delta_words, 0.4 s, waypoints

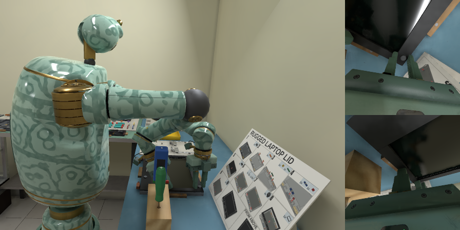R 20 452 810, 51 86 -9, 18 -1 98, 0. L 138 453 835, 0 100 1, 92 -1 39, 25. Base. Camera 488, 2 21 98, 100 -7 0

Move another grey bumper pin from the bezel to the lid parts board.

R down 13 tipleft 1 L right 2 away 1 tipaway 0 close 25 B500500500
